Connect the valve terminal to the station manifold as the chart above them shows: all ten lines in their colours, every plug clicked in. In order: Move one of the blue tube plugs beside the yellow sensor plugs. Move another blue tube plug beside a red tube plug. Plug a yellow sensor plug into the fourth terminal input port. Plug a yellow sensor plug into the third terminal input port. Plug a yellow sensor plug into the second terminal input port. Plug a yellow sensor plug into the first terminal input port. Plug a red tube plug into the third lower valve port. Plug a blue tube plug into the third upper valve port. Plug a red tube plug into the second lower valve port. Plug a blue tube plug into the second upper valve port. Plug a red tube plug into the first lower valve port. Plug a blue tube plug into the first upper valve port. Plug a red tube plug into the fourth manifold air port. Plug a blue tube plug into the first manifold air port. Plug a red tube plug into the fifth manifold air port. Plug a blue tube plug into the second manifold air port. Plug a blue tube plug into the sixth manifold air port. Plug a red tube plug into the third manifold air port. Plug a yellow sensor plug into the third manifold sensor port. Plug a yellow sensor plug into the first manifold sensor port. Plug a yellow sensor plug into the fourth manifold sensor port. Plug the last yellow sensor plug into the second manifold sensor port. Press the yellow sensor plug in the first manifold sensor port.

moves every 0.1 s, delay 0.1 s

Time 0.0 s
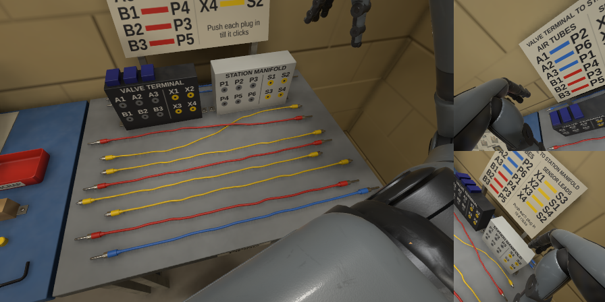C554 R552551363500600501452499588096t517487622i529606624m506607625r482607621e601574302 L434525358499600500548500413096t517513622i529394623m506393625r482393621e405512265 E471554

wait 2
Lr501511502
Lr504542495
Lr505563468
Lr504553450
Lr501526455
hold
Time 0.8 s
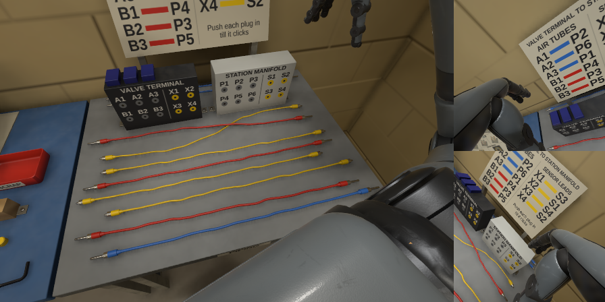C554 R552551363500600501452499588096t517487622i529606624m506607625r482607621e601574302 L434525358499600500548500413096t517513622i529394623m506393625r487455594e405512265 E471554

Lr500501493
Lr500499495
hold
Rr501490501
Rr504458495
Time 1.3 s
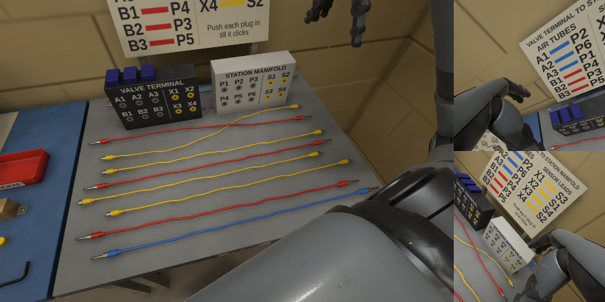C554 R552551363500600501452499588096t517487622i529606624m506607625r482607621e601574302 L434525358499600500548500413096t517513622i529394623m506393625r487460567e405512265 E471554

Rr505437468
Rr504447448
Rr501475453
hold
Rr500500492
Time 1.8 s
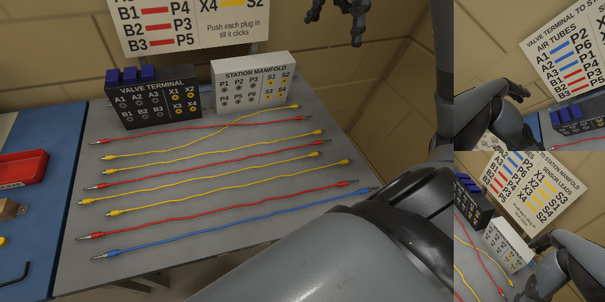C554 R552551363500600501452499588096t517487622i529606624m506607625r487540571e601574302 L434525358499600500548500413096t517513622i529394623m506393625r487460567e405512265 E471554

Rr500500497 Lt500499500m500501500
R500499500t500506502i499494501m500494500 L496500497t500494502i499506501m500506500
R500498500t500511502i499489501m500488500e504495497 L491499492500498500500t500489502i499511501m500512500
Rt500512502i499489501m500488500e505494496 L481499485500497500500t500486502i499511501m500512500
Rt500512500i499488500m500488500 L471499477500495500500t500489500i499512500m500512500
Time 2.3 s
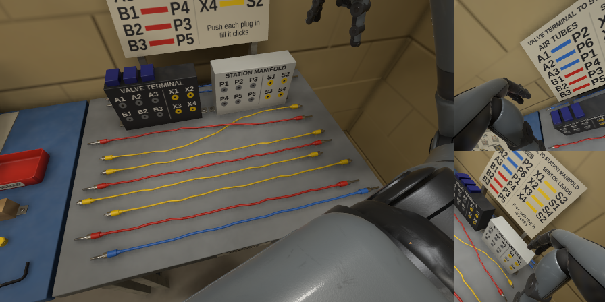C554 R552551363500600500452499588086t517495624i528597625m506599625r487540567e602573301 L431525355499600500550500413086t517505624i528403625m506401625r487460567e402512262 E471554

Rt500510500i499488500m500488500 L464499471500494500500t500491499i499512500m500512500
Rt500509500i499489500m500488500 L460499468500494500500t500491499i499511500m500512500
Rt500511500i499489500m500488500 L459499467500493500500t500488500i499511500m500512500
Rt500510500i499489500m500488500 L460499467499493500500t500487500i499512500m500512500
Rt500509500i499488500m500488500 L461499467499493500500t500489500i499512500m500512500
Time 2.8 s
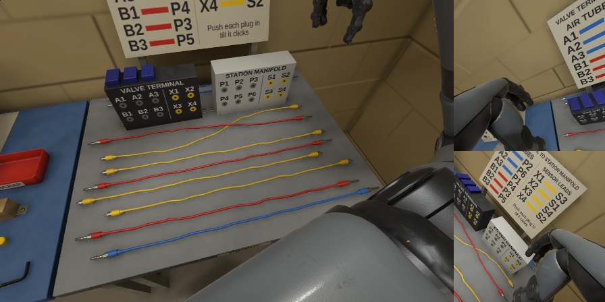C554 R552551363500600500452499588053t517510624i527580625m506581625r487540567e602573301 L411525340499600501560501420052t517489624i527420625m506420625r487460567e388514246 E471554

Rt500509500i499488500m500488500 L462499465499493500500t500490500i499512500m500512500
Rt500509500i499494500m500495500 L465500463500493500500t500491500i499506500m500505500
Rt500510500i500495500m500495500 L468499460500493500500t500492500i500505500m500505500
Rt500504499i500496499m500496499 L469499458499493500500t500493498i500506498m500505498r500500499
Rt501515496i499490498m500489497r500500498 L470499457499493500500t499500500i500501500m500502500r500501500
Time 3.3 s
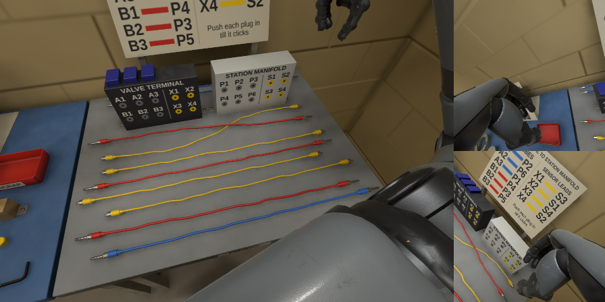C554 R552551363500600500452499588027t517524624i525567625m506568625r487540567e602573301 L392525320499600501570501428025t517474624i525433625m506432625r487460567e380517225 E471554

Rt500501500i500499500m500499500r500499500 L471500458499493500500t500497499i500502499m500502499r500501500
Rt500510498i500496499m500497499r500500499 L471500458499493500500t501487497i500506499m500505498r500500498
Rt499496502i500505501m500505502r500500501 L472500457499493500500t500500501i500499500m500499500r500499500
Rm500503501 L474500455500493500500t500496500i500501500m500502500r500499499
Rt500495501 L478499453500493500500t499507502i500495501m500497502r500500501
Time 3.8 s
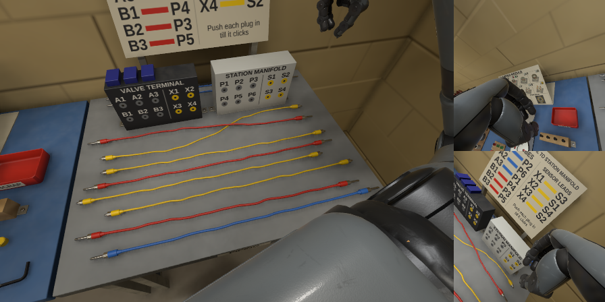C554 R552551363500600500452499588016t517531623i525563624m506564624r487540566e602573301 L376525296499600500578500438014t517467622i525437624m506436623r487460566e379519202 E471554

L481499452499493500500m500498501
L483500452499493500500
L484499451499493500500
L485499451499493500500
L485499451500493500500
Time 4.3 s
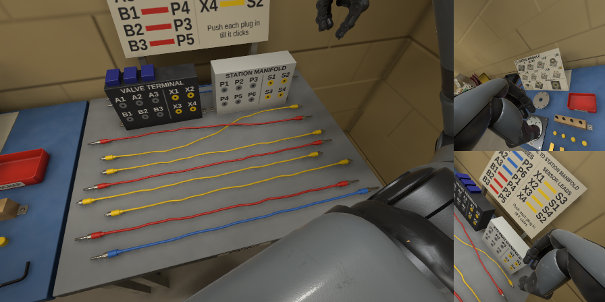C554 R552551363500600500452499588022t517527623i525566625m506566625r487540567e602573301 L366525270499600500586500449022t516472624i525434624m506434624r487460566e389519177 E471554

L486500450500493500500e527505463
L489500450499493500500
L493500449499493500500
L497500449499493500500
L498499448500492500500
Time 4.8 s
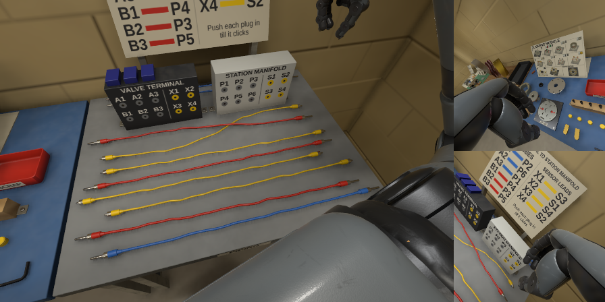C554 R552550363500600500452499588022t517527623i525566625m506566625r487540567e602573301 L361525243499600500592501460022t516472624i525434624m506434624r487460566e405523158 E471554

L499499448500492499500
L499499450499493500500e522519482
L499499452499494500500e501535491
L498500461500495500500e488539499
L498500474500496500500e484530505
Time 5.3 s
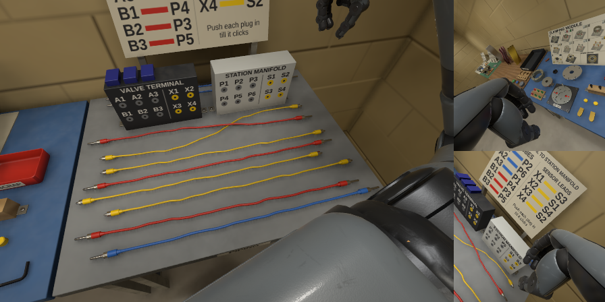C554 R552550363500600500452499588022t517527623i525566625m506566625r487540567e602572301 L360524216499600500596501472022t516472624i525434624m506434624r487460566e412536150 E471554

L499500486499497500500e490516504
L500499495e494506503
Le497500502
hold
hold
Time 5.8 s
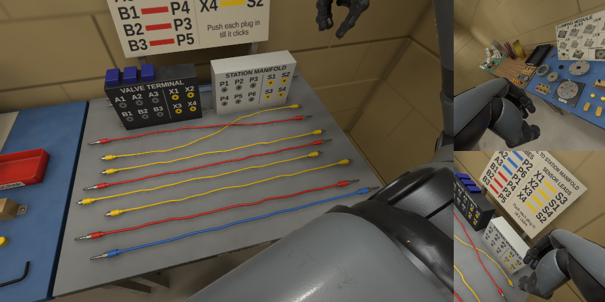C554 R552550363500600501452499588022t517527623i525566625m506566625r487540567e602572301 L360524211499600500597500475022t516472624i525434624m506434624r487460566e410541151 E471554

R499497499e500497499 L499497500e499496500
R500490500e500490499 L500491500e500490500
R501483500e500483500 L501483501e500482500
R501477500e500478501 L501476500e498477501
R500473500e500474502 L500472500e497474502
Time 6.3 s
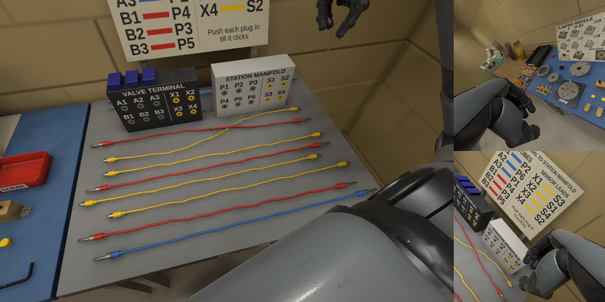C554 R552550363500600501452499588022t517527623i525566625m506566625r487540567e602572301 L360525211499600500597500475022t516472624i525434624m506434624r487460566e410541151 E471554

R499473500e500474502 L499474500e498474501
R499477500e500478500 L499478500e500477500
R500482500e500481498 L500482500e501480499
R500488500e500486497 L501488500e503485498
hold
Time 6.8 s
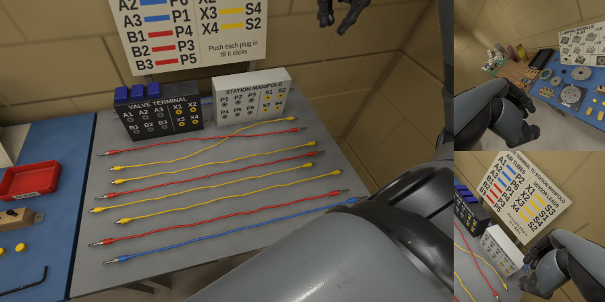C554 R552550363500600501452499588022t517527623i525566625m506566625r487540567e602572301 L360524211499600499597500475022t516472624i525434624m506434624r487460566e410540151 E471554

hold
R500500500
hold
hold
B500500502
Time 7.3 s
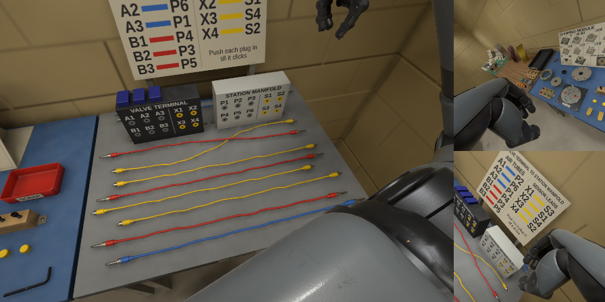C554 R552551363500600501452499588022t517527623i525566625m506566625r487540567e602573301 L360525211499600500597500475022t516472624i525434624m506434624r487460566e410541151 E471554

B500500510
B500500524
L499500499 B500500539
R498499500 L499500498 B500500551
B500500560
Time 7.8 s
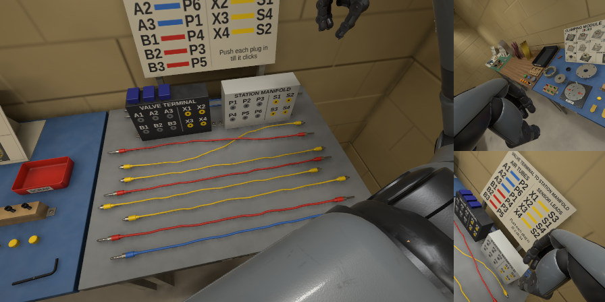C554 R552551363499600501452499588022t517527623i525566625m506566625r487540567e600573303 L360525211499600499597500475022t516472624i525434624m506434624r487460566e411541149 E471554

L500500498 B500500568
R499500500 B500500573
B500500576
B500500576
B500500574
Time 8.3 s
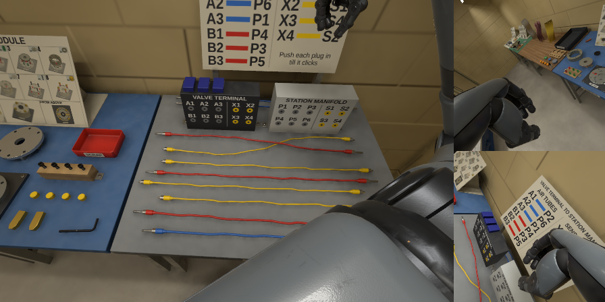C554 R552551363500600500452499588022t517527623i525566625m506566625r487540567e600572304 L360525211499600500597500475022t516472624i525434624m506434624r487460566e412541149 E471554

B500500569
B500500561
B500500550
R502500500 B500500538
L500499501 B500500525
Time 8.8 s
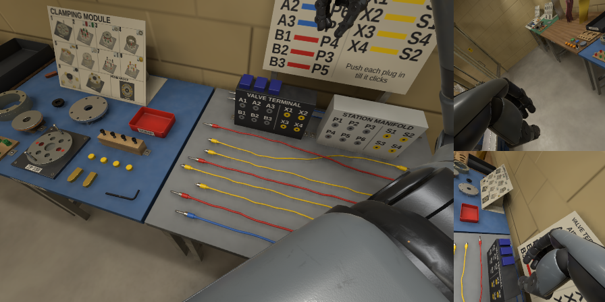C554 R552550363500600501452499588022t517527623i525566625m506566625r487540567e601572302 L360525211499600500597500475022t516472624i525434624m506434624r487460566e411541150 E471554

L500499502 B500500511
R502500500 L500500502
hold
hold
hold
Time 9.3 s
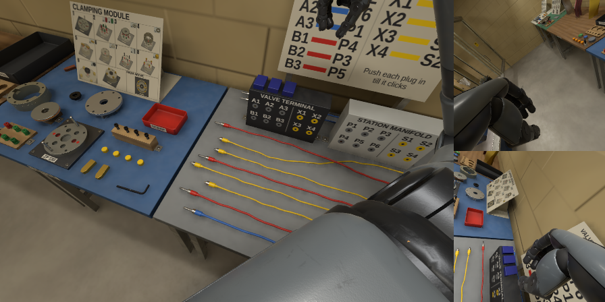C554 R552550363500600501452499588022t517527623i525566625m506566625r487540567e602573301 L360525211499600500597500475022t516472624i525434624m506434624r487460566e410541151 E471554

R499500499
L500500500
R500500500
hold
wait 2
E492492
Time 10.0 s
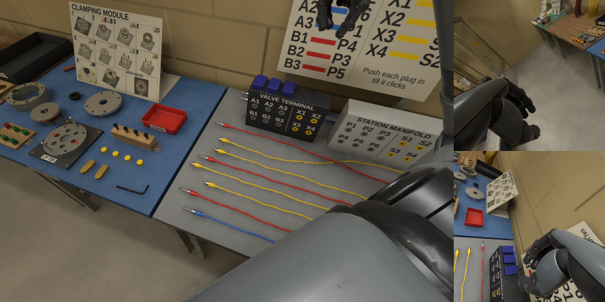C554 R552551363500600501452499588022t517527623i525566625m506566625r487540567e602573301 L360525211499600500597500475022t516472624i525434624m506434624r487460566e410541151 E471554

E480480
E474473
E480479
hold
hold
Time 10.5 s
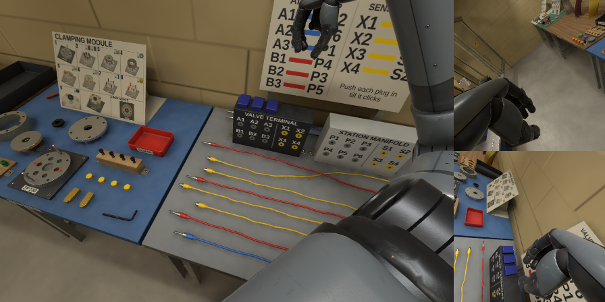C548 R540552366500600501444499583022t517527623i525566625m506566625r487540567e595575309 L362527197499600500599500484022t516472624i525434624m506434624r487460566e417543142 E465549

hold
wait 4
R499500501
R496500502501499500500
R492499505503499500500
R487499507505498500500
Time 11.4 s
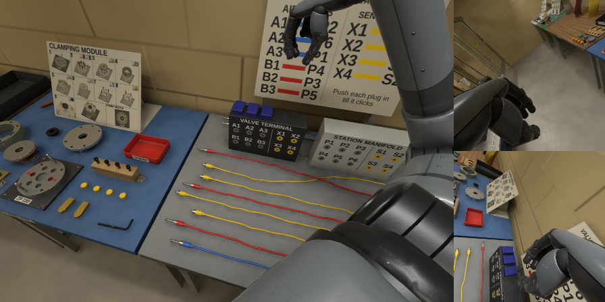C548 R538552367500600502443499582022t517527623i525566625m506566625r487540567e595574310 L362527196499600500599500485022t516472624i525434624m506434624r487460566e418543142 E465548

R483499509506497500500
R479499511507496500500
R475499512509496499500
R472498513511495499500
R468498514513493499500
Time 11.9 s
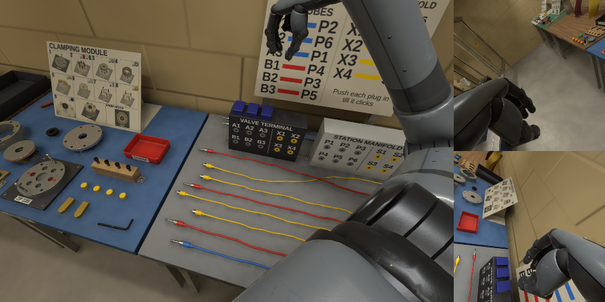C548 R527552373501599515438489577022t517527623i525566625m506566625r487540567e594571313 L362527196499600500599501485022t516472624i525434624m506434624r487460566e418543142 E465548

R464498514514492499500
R460499512515491499500
R457499511517489499500
R455499508518487499500
R453500505519485498500
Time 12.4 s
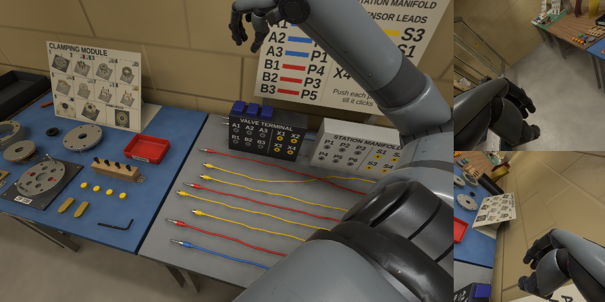C548 R506551381499591540425472560022t517527623i525566625m506566625r487540567e591566317 L362527196499600499599501485022t516472624i525434624m506434624r487460566e418543142 E465548

R450502501520484498500e495492507
R449504496521482497500e495490507
R448506490521480497500e496490506
R449508484522477497500e496489505
R450506478523476498500e498487504
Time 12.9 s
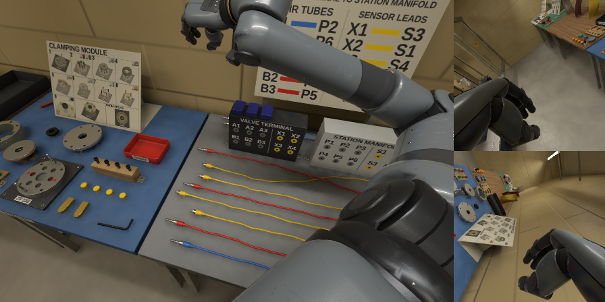C548 R479552380486572568410462520022t517527623i525566625m506566625r487540567e588560321 L362527196499600499599501485022t516472624i525434624m506434624r487460566e418543142 E465548

R452500473526474499500e496485505
R456491468529473500500e497483504
R461488463530473500500e497481503
R468492458529472498500e498482502
R474502453528471494500e499482501
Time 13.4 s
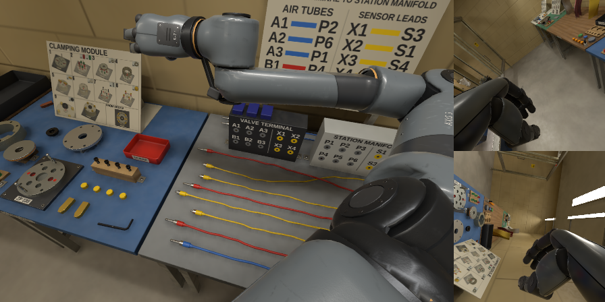C548 R455548364451533581413471460022t517527623i525566625m506566625r487540567e586550324 L362527196499600499599501485022t516472624i525434624m506434624r487460566e418543142 E465548

R481516450526470490500e500482500
R490530450524470485500e499483500
R500542453524470481500e500483498
R509554458525470477500e500485498
R513551462530467476500
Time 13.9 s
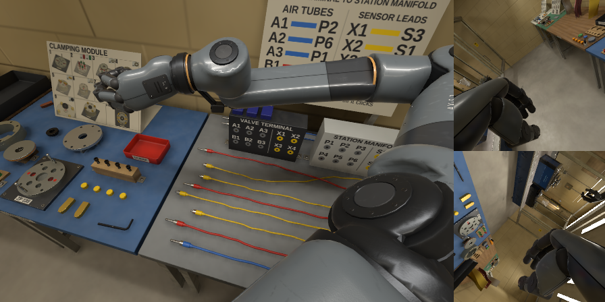C548 R448562337418517555448519417022t517527623i525566625m506566625r487540567e586541323 L362527196499600499599500485022t516472624i525434624m506434624r487460566e418543142 E465548

R513543470536464476500
R511532479539462480500e484491510
R509524487539462482500e483487511
R510521494537463482500e480488512
R513519502536464481500e480487511
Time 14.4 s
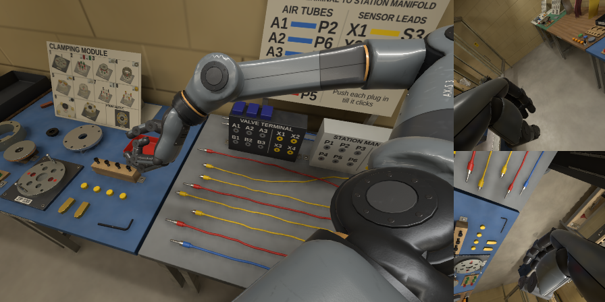C548 R454581322404527509517580442022t517527623i525566625m506566625r487540567e579536327 L362527196499600499599501485022t516472624i525434624m506434624r487460566e418543142 E465548

R517517509534467480500e480486509
R519513516532470479500e482484507
R520509523530473479500e482483505
R521504527527476478500e483483504
R521499529525479477500e484482503
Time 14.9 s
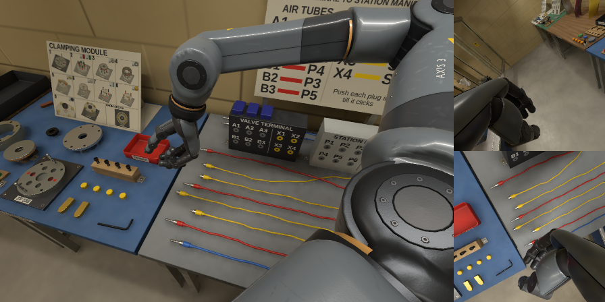C548 R465590330424563484561578516022t517527623i525566625m506566625r487540567e571527330 L362527196499600500599501485022t516472624i525434624m506434624r487460566e418543142 E465548

R521494531523482478500e485482501
R520490531521485479500e487484500
R519486529519489480500e488484499
R518484527517491481500e489484498
R517483524514493482500e490486498
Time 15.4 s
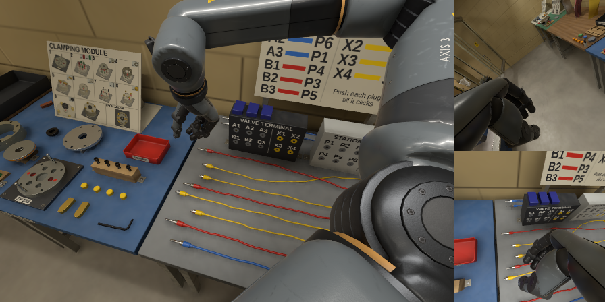C548 R477587346458590496572537559022t517527623i525566625m506566625r487540567e565519330 L362527196499600500599501485022t516472624i525434624m506434624r487460566e418543142 E465548

R515483521512495484500e492488498
R513485517511497487500e493490498
R511487514509498489500
R509489511506499492500
R506492507504499494500
